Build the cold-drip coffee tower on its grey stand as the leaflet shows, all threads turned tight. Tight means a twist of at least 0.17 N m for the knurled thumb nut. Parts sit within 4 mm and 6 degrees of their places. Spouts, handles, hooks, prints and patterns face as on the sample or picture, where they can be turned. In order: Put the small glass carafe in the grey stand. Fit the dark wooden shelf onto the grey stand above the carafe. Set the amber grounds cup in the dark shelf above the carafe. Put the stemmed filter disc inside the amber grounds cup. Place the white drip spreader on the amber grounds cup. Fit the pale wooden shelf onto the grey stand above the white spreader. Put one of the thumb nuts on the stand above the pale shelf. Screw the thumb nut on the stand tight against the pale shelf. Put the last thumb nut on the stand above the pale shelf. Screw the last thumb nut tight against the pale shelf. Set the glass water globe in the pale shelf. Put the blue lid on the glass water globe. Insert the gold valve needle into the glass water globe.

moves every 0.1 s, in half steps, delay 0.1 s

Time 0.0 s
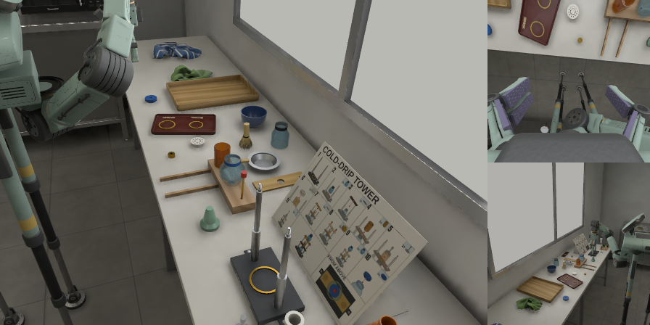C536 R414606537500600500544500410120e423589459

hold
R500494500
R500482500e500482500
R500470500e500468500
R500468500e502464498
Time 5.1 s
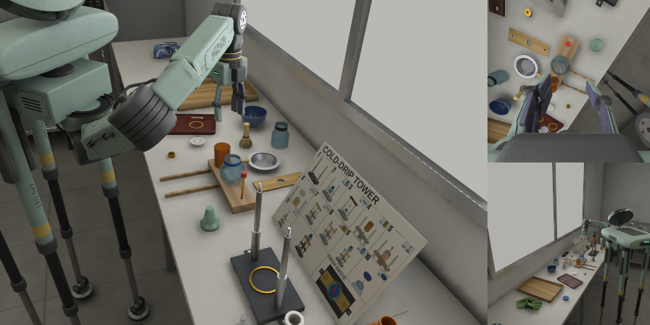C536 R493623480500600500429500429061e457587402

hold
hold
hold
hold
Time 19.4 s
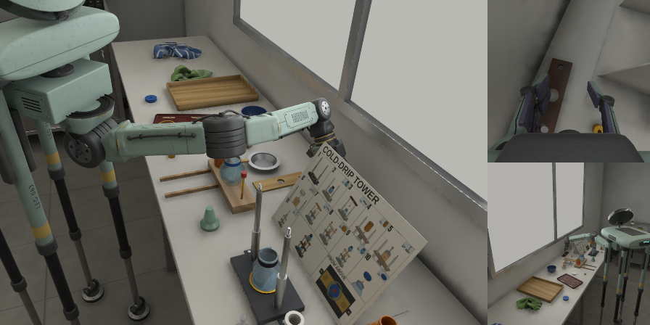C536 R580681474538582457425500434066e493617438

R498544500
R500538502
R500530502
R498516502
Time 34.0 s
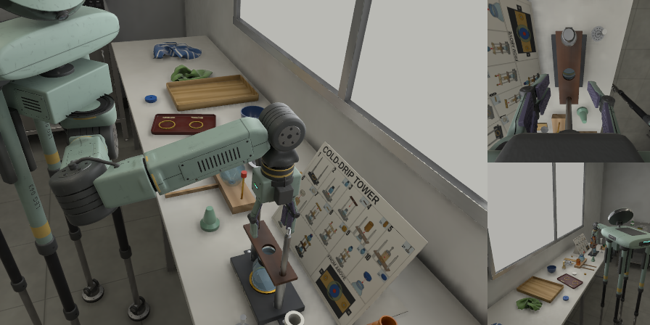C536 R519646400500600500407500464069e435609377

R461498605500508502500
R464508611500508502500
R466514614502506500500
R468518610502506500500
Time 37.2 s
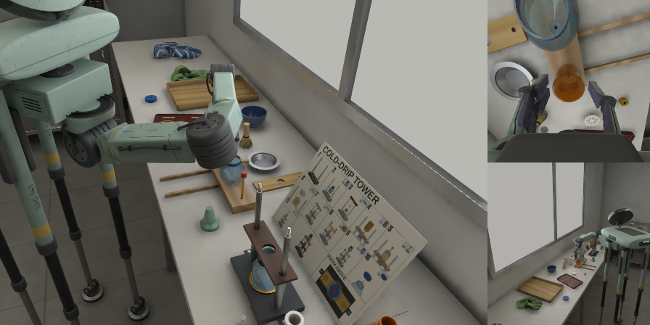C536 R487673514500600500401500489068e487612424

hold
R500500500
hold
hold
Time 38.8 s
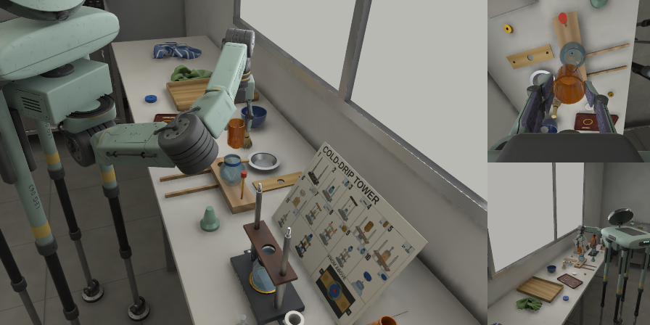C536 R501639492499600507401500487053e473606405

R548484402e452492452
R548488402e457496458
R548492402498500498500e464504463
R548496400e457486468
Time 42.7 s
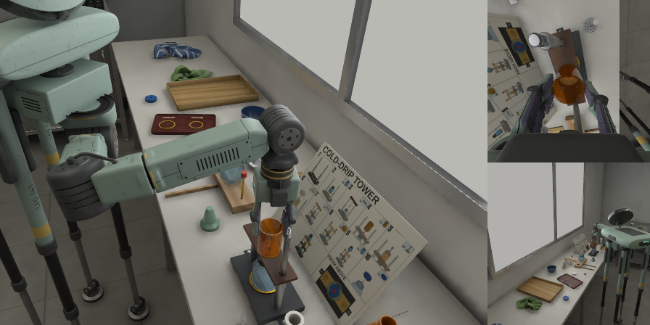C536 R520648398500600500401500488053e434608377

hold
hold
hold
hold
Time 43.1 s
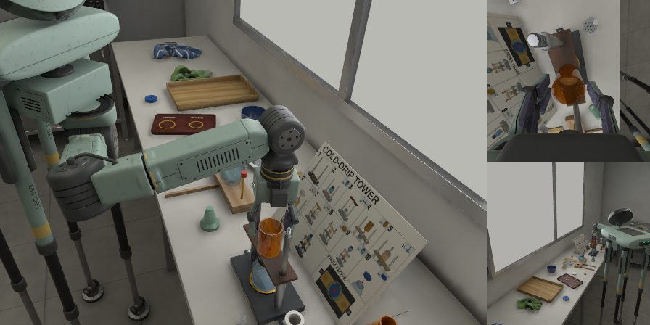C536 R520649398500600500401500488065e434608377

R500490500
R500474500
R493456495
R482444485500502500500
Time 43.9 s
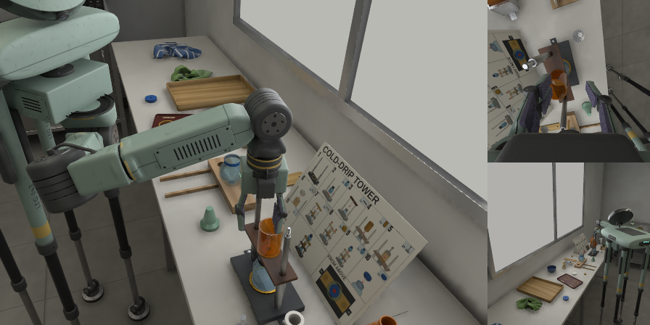C536 R511638388501600500400501490057e427604377

R469572426
R484588436498498500500
R494596446
R499596456498498500500
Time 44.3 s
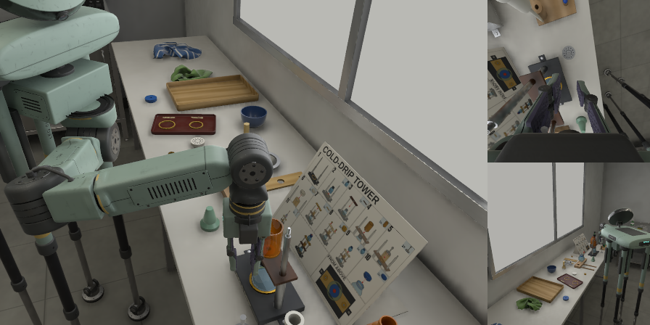C536 R505653374500600501400500491029e418612372

R503584465498498500500
R504568473
R503548481500498498500
R502530488
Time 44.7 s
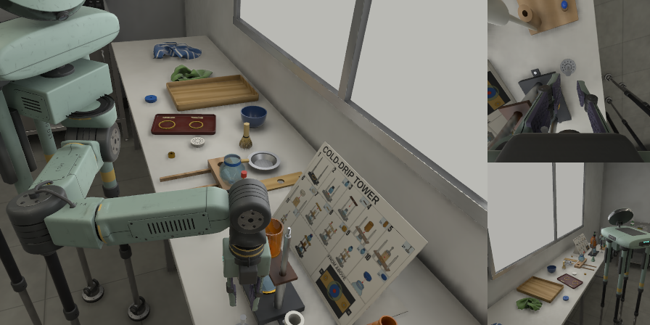C536 R506670367500600500401500489029e417621370

R501514494
hold
hold
hold
R500512500
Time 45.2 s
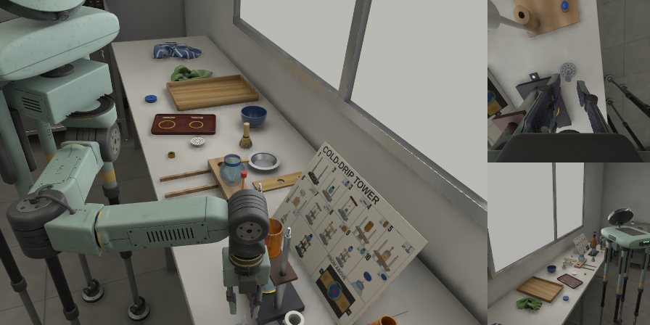C536 R506672366500600500401500489029e416623370

R500524500
R500532500
R500530502
R500522502498498500500
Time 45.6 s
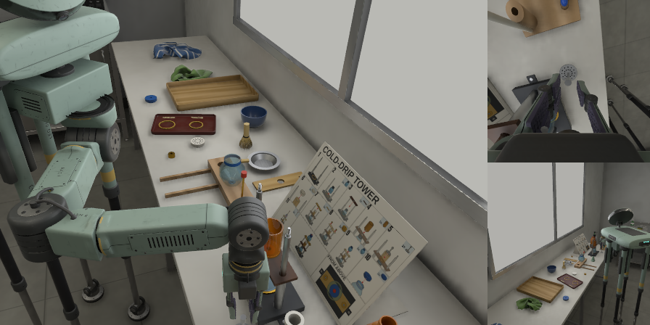C536 R506677366500600500401500489029e416625369

R500514500498500500479
R500508500
R500504500
R500502500
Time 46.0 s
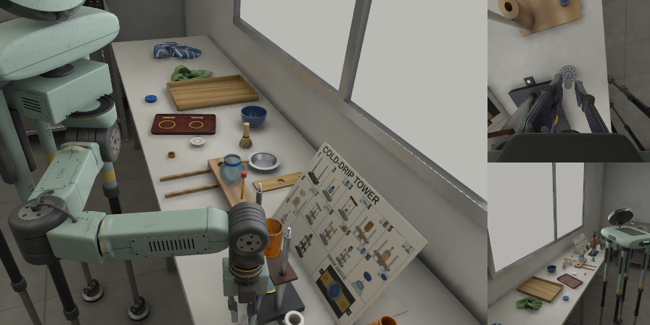C536 R506680366500600499401500489018e416627369

hold
hold
R500484500
R502464502500500500496
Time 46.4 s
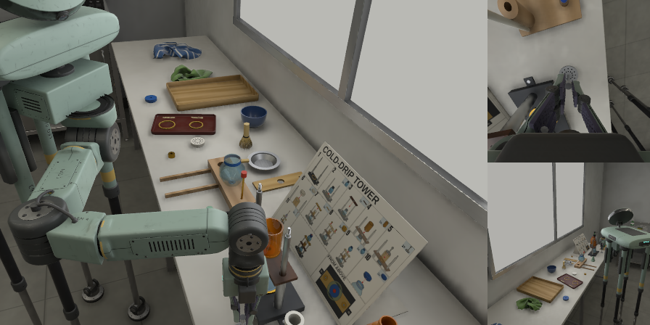C536 R506680366500600500401500489011e416627369

R505432507498504500500
R506410513498508500500
R509394519498514500500
R511390523496518501500
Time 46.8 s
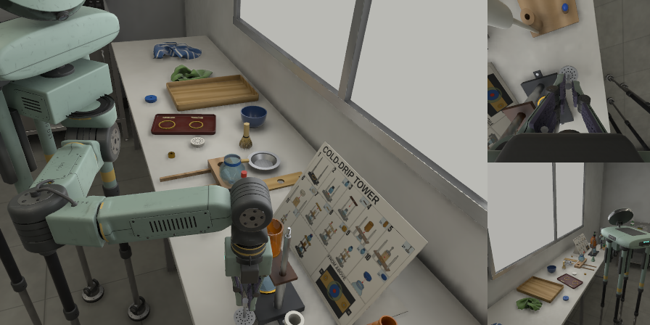C536 R507665368500600499400500493011e417620370

R516390528496520501500
R517394534496520501500
R520396541496524501500
R521402547496526501500
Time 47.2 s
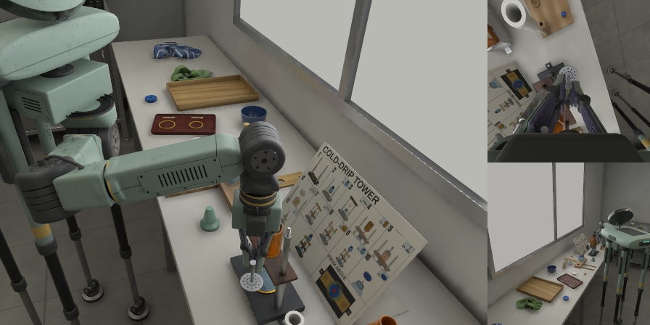C536 R510642374500600496400500508011e423607374

R527416561498528500500
R529434571502530500500
R529466573504528499500
R526496565506524497500
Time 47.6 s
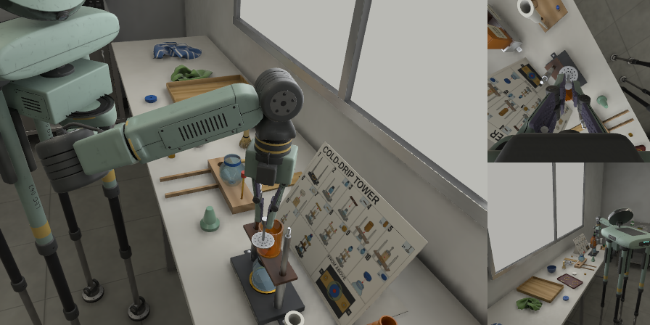C536 R516626387499600496404500528011e431596381

R520512550506518497500
R511512533504512497500
R507508521504506499500
R504504514
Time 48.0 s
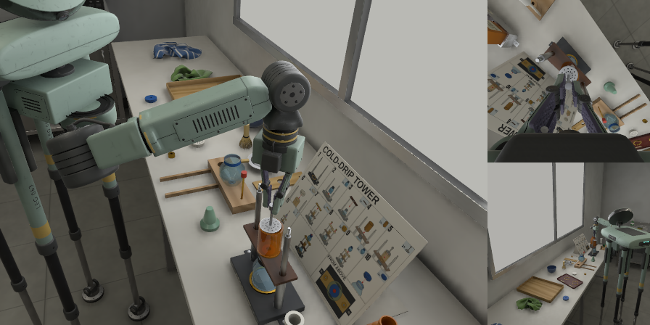C536 R519628397500600498408500539011e435595383

R503502506
hold
hold
R500504500500502500500
R500508500
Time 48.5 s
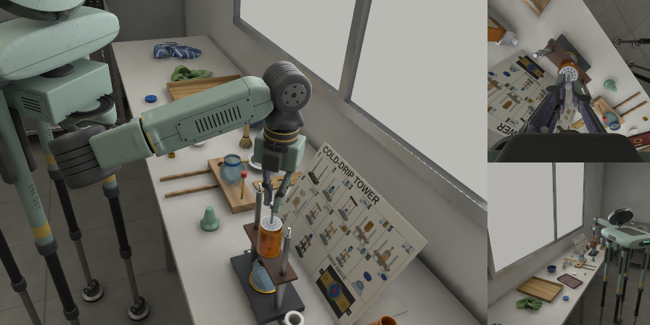C536 R520628398499600499408500539011e436596383

R500514500
R500518498
R500524498
R500528500
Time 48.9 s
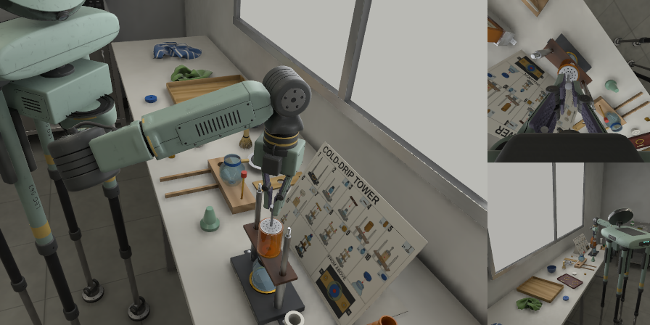C536 R520632398499600499408500540011e435597382

R500532502
R500534500
R500532500
R500530498
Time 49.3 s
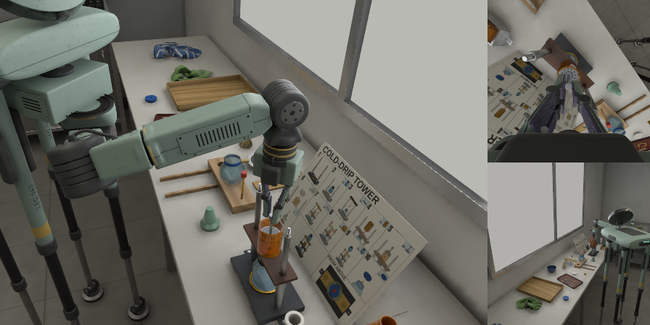C536 R520637398499600499408500540011e435600381

R500524500
R500520500
R500510500
hold
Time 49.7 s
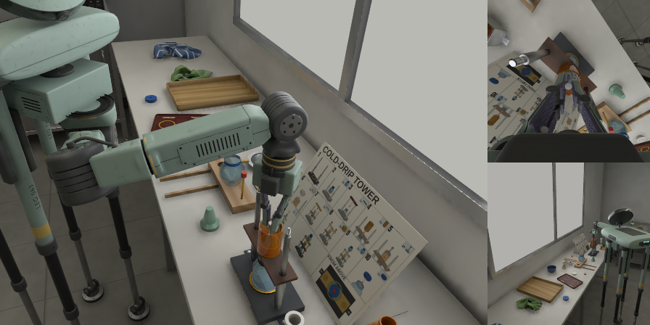C536 R520643398499600499408500540011e434602379

hold
hold
R500500500500500500510
hold
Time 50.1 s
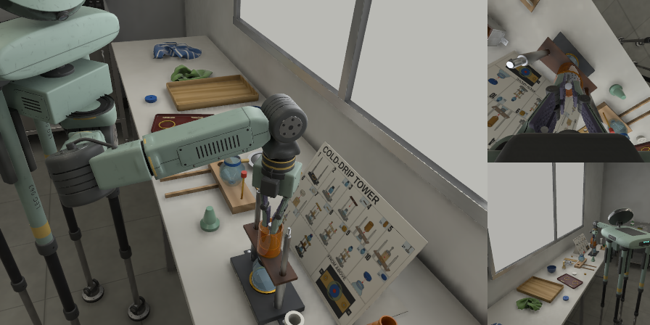C536 R520643398499600499408500540011e434602379

hold
hold
R500492502
R498476502
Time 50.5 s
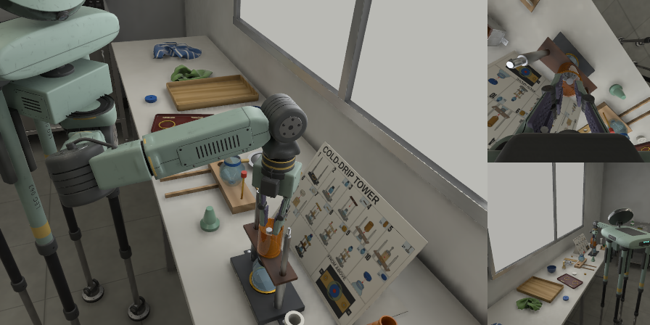C536 R520643398499600499408500540021e434602379

R493454509500500500540
R485432522500500500540
R476422542498498500540
R465426564498498500540
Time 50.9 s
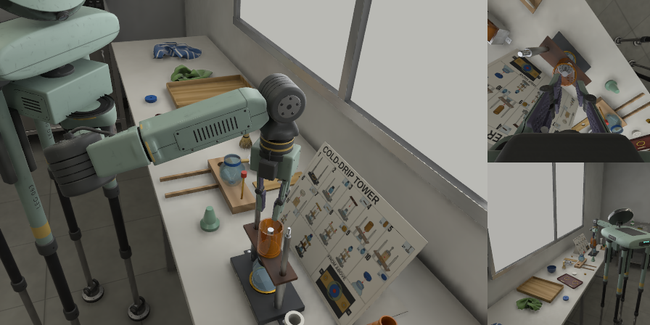C536 R518632401500600499408500540029e434598381

R459448581498498500536
R457472593
R460496601
R461510603e512506500
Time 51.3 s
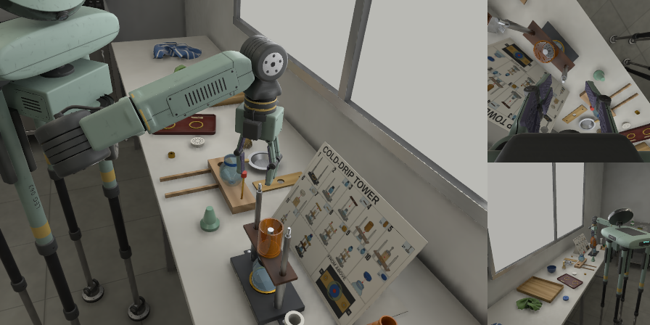C536 R509623421500600498408501539068e431589385

R463522603e522516499
R464528600
R464532600e531510505
R464534600e543520506
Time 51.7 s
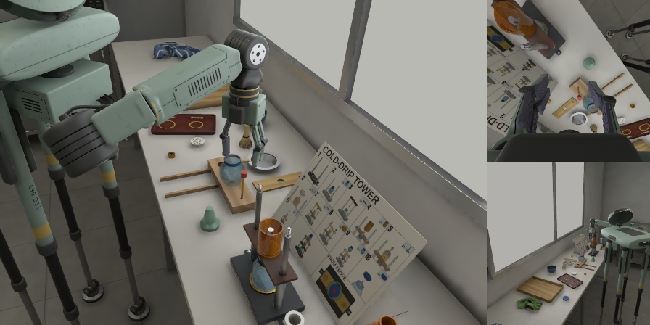C536 R502627439500600497408501539069e434591385

R468538598
R468538598e551512517
R466538598e562518521
R466540598e563514527
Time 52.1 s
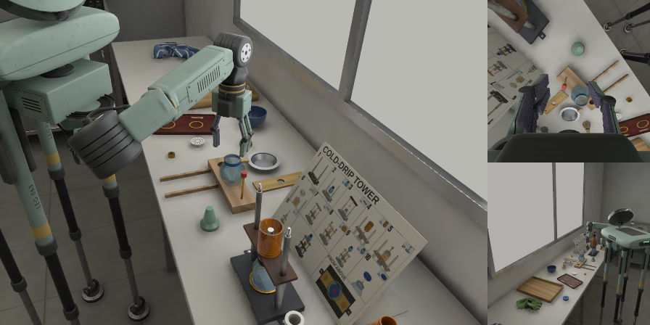C536 R495635460500600497408501539069e443593388

R466540598e572522534
R466538598e573520542
R468540598e580526551
R466540598502502500500e573516558
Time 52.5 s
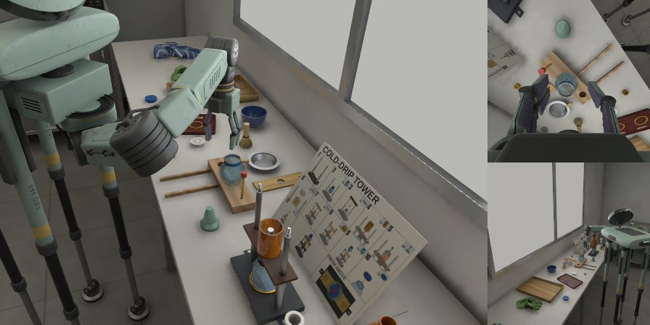C536 R488643480500600497408501539069e458596396

R466540598e576522565
R468540596502500500500e573524572
R468542598e564512579
R466544596e561518586
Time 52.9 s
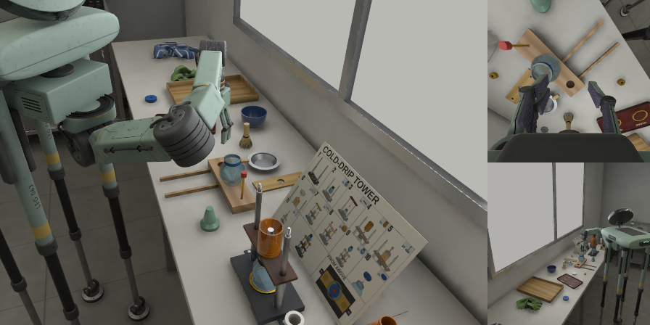C536 R481652501500600498408500540069e474601410

R467542594502500500500e560528590
R468544596e553524597
R468544596
R466546596
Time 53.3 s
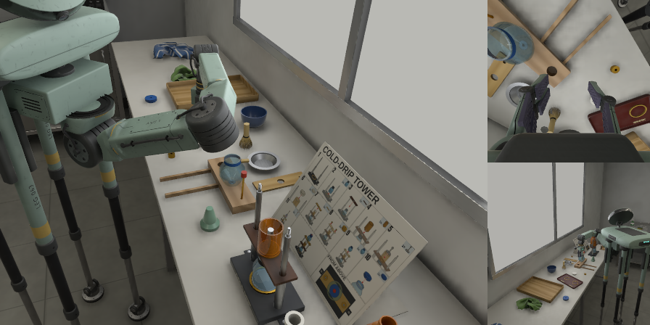C536 R473662523500600498408500539069e488604435

R467548594
R471552591504500499500
R471554589
R474556583
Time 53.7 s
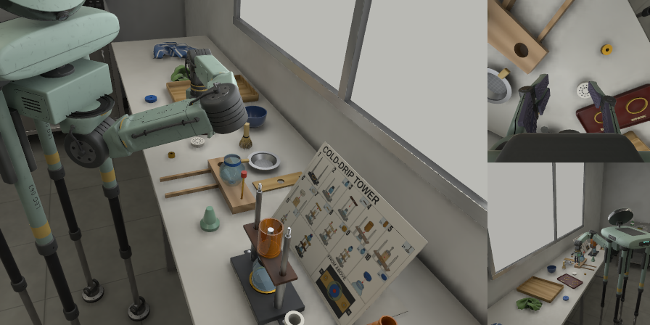C536 R467672540500600499408500539069e492606451

R478550568
R484540553
R489528536
R493516523
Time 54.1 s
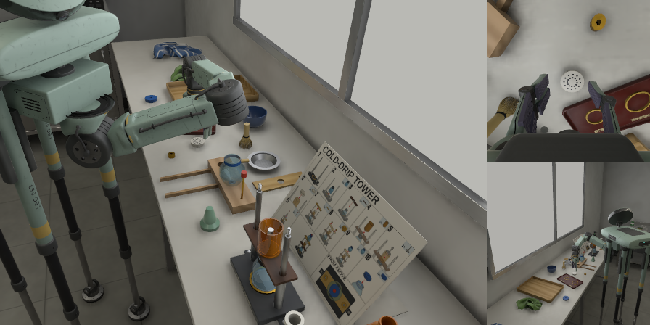C536 R462682554500600499408500539069e493610470

R498508512
hold
hold
hold
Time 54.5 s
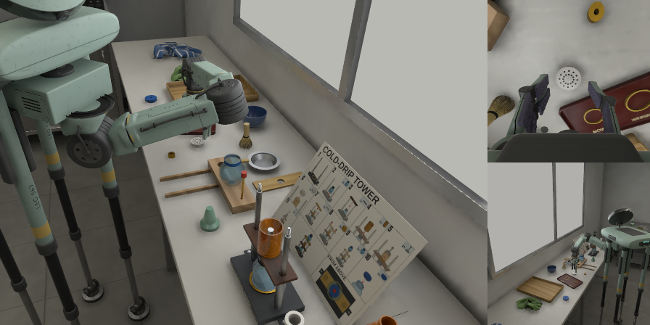C536 R461683556500600500408500540069e493611472

R500514500
R500526500
R500534500500502500500
R502532500
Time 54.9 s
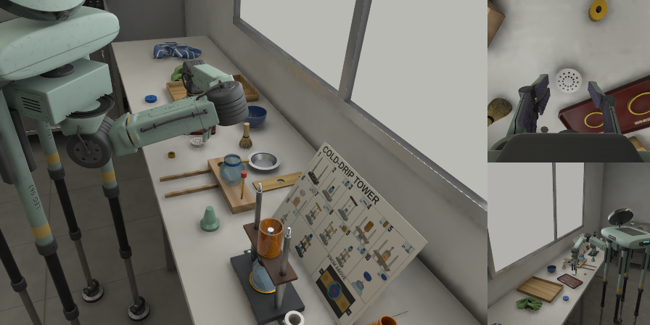C536 R461687556500600500408500540069e493612472

R500528500
R500520500500500500479
R500510500
hold
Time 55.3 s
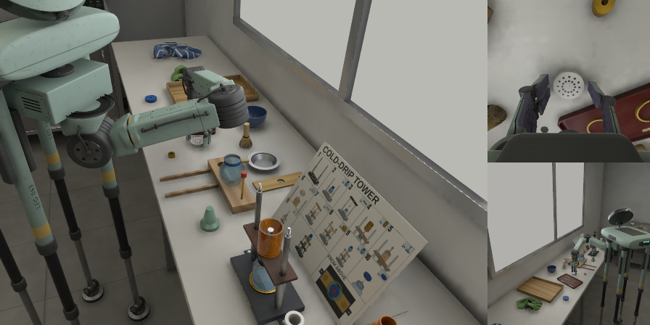C536 R462692556500600500408500540066e493615473

R500502500
hold
hold
hold
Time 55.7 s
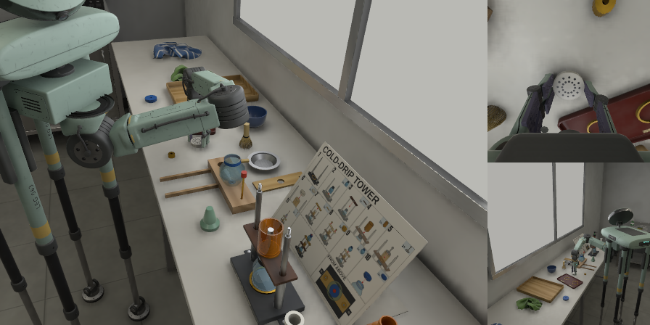C536 R462692556500600500408500540053e494615473

R500500500500500500494
hold
hold
R502484498
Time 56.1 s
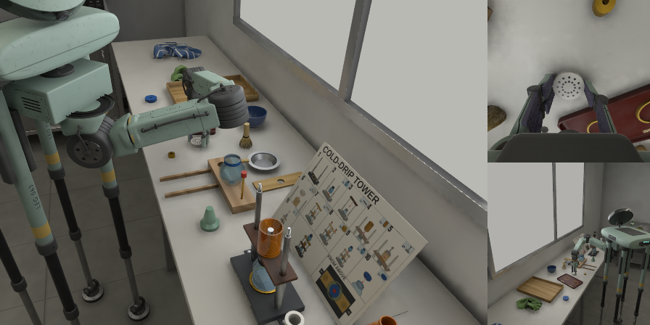C536 R462692556500600500408500540052e494615473

R503466493
R513442476
R524428456
R535426436
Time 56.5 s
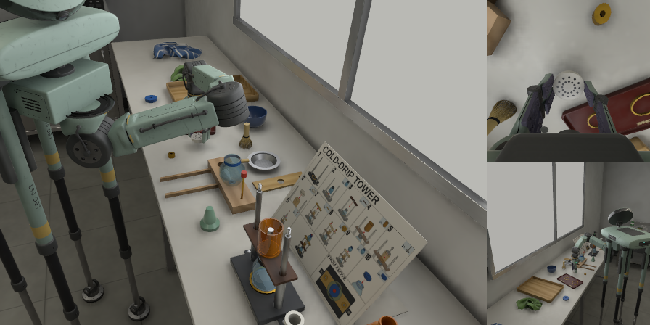C536 R463683553500600500408500540052e493612470

R541434423e494480408
R546446412
R547454410
R549456408
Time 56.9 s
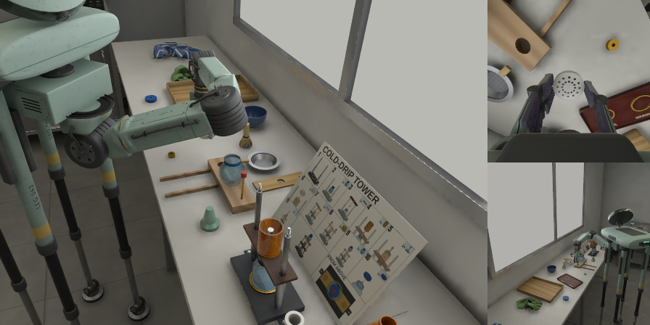C536 R472670536500600501408500540052e492607450

R549460406
R550464404
R551466405
R551468405496500501500
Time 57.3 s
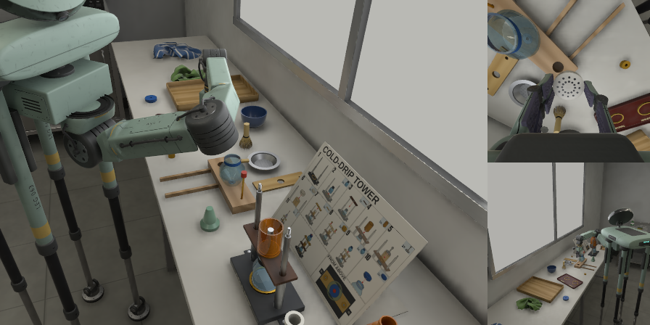C536 R484661514500600500408500540052e484606424

R552468403
R552470403
R552472401
R552474401
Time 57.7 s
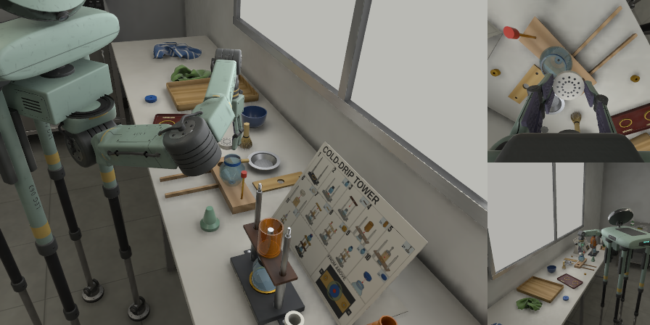C536 R493655496500600499408500540052e478607411

R552474403
R550476404e452500449
R550476404e447484455
R552476401e452488461
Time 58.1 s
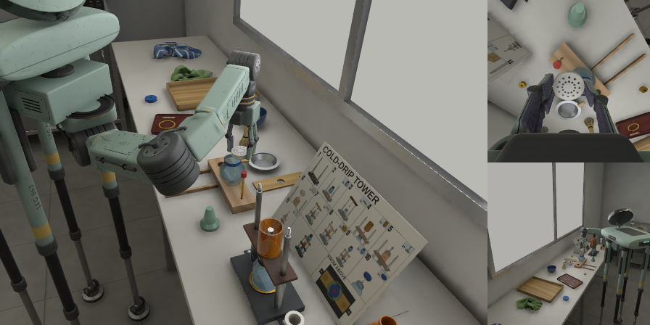C536 R504650476499600499408500540052e468609398

R552476401e461498467
R550478404e466500473
R550476400e458478478
R548476400e463476483
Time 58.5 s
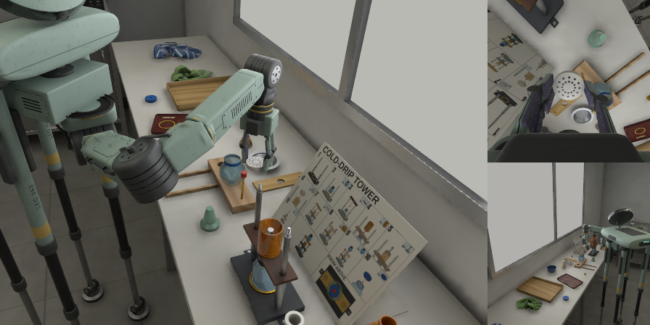C536 R514645455499600499408500540052e459608390

R548476400e474488488
R546480400
R543480396
R537482395
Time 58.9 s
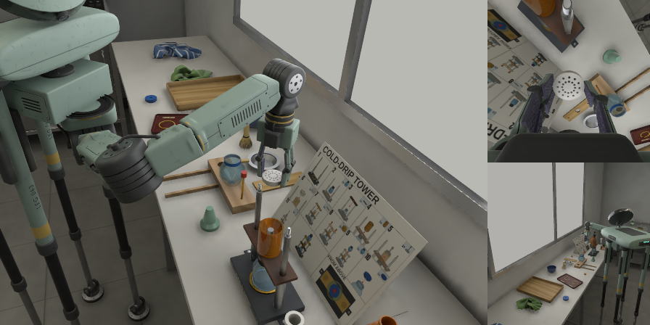C536 R525640431499600500408500540052e452605386

R529484395
R512490391
R495496396e457484482
R475504415500500500500e446482480
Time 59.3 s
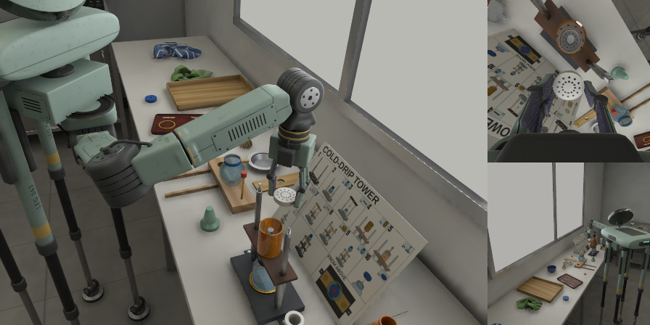C536 R528637412500600499408500540052e449606385

R464508437e446494478
R467512458
R476510473
R486506486500500500500
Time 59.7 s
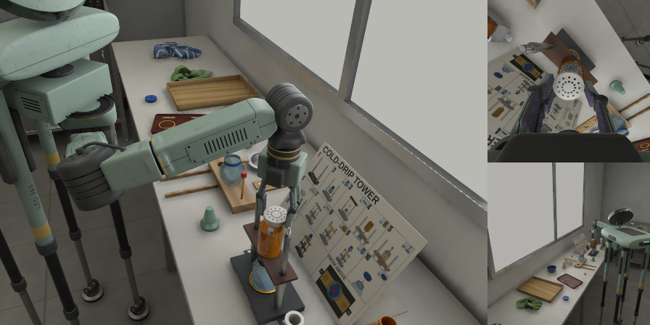C536 R522639399500600500408500540052e438604380

R491504491
R495502497
hold
R500500500
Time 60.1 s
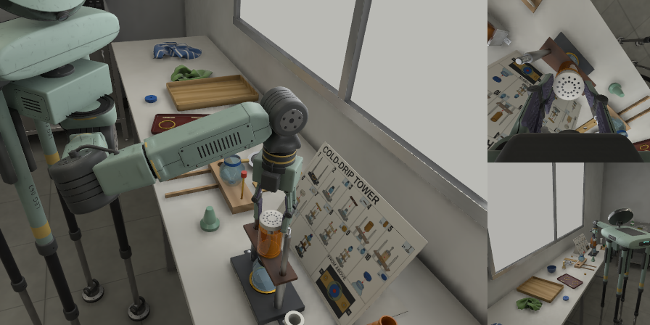C536 R520640398500600500408500540052e436605379

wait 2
R500502500
R500506498
R500508498
R500508500
R500508500
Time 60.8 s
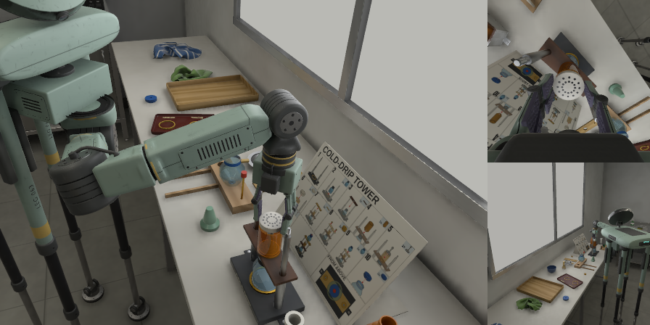C536 R520641397500600500408500540052e436606379

R500508500
R500508500
R500508500
hold
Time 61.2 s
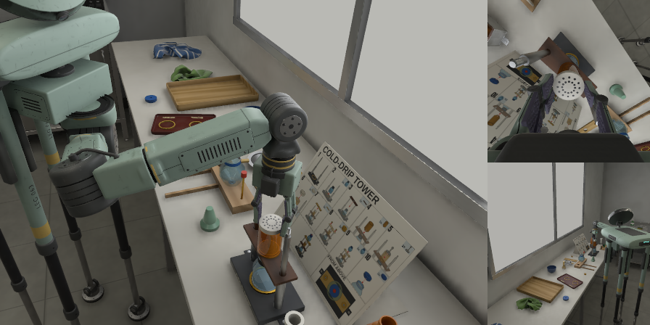C536 R520643398500600500408500540052e435607378

hold
R500502500502498500513
hold
R500502500500500500500
hold
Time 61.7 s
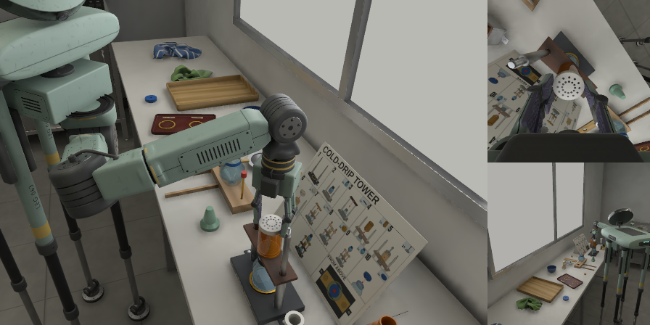C536 R520643398500600500408500540052e435607378

hold
hold
hold
hold
